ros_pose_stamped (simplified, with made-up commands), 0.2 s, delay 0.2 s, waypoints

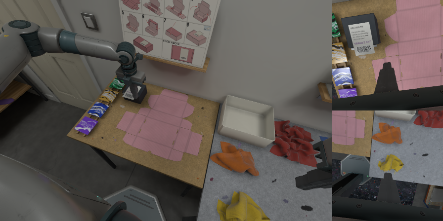R 337 -499 409, 0 1 -100, -1 -100 -1, 0. L 615 116 165, 0 0 -100, 1 -100 0, 0. Base. Camera 163 -218 791, 54 19 -82, 34 -94 1
right_pose: {position: {x: 0.3367, y: -0.4988, z: 0.4095}, orientation: {x: -1.000, y: 0.004, z: 0.001, w: 0.005}}
right_gripper: {position: 0.0000}
left_pose: {position: {x: 0.6147, y: 0.1158, z: 0.1648}, orientation: {x: -1.000, y: -0.003, z: -0.001, w: 0.000}}
left_gripper: {position: 0.0000}
base: {forward: 0.0000, left: 0.0000, turn_left: 0.000}

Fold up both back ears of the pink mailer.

right_pose: {position: {x: 0.3370, y: -0.4984, z: 0.4099}, orientation: {x: -1.000, y: 0.001, z: 0.000, w: 0.002}}
left_pose: {position: {x: 0.6088, y: 0.1442, z: 0.1233}, orientation: {x: -1.000, y: 0.000, z: -0.001, w: 0.001}}
left_gripper: {position: 0.0002}
base: {forward: 0.0000, left: -0.0007, turn_left: 0.000}
